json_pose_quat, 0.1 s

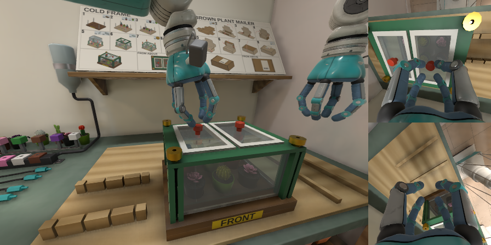R 379 -420 1040, 0 0 -100, -21 98 0, 36, tips 0 -24 123, 24 0 123, 0 25 124, -25 0 123. L 410 -106 1041, -3 -24 -97, -67 73 -16, 29, tips 0 21 123, 20 0 123, 0 -21 123, -21 0 122. Base. Camera 167 -21 1108, 93 -22 -29, -23 -97 0
{"right": {"position": [0.379, -0.420, 1.040], "rotation": [0.001, 0.107, -0.994, 0.002], "gripper": 0.036, "thumb": [0.000, -0.024, 0.123], "index": [0.024, 0.000, 0.123], "middle": [0.000, 0.025, 0.124], "ring": [-0.025, 0.000, 0.123]}, "left": {"position": [0.410, -0.106, 1.041], "rotation": [0.056, 0.355, -0.927, 0.107], "gripper": 0.029, "thumb": [0.000, 0.021, 0.123], "index": [0.020, 0.000, 0.123], "middle": [0.000, -0.021, 0.123], "ring": [-0.021, 0.000, 0.122]}, "base": [0.000, 0.000, 0.000]}

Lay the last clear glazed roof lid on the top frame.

{"right": {"index": [0.025, 0.000, 0.123]}, "left": {"position": [0.411, -0.083, 1.049], "rotation": [0.046, 0.388, -0.917, 0.083], "gripper": 0.059, "thumb": [0.000, 0.036, 0.123], "index": [0.037, 0.000, 0.123], "middle": [0.000, -0.037, 0.123], "ring": [-0.036, 0.000, 0.122]}}
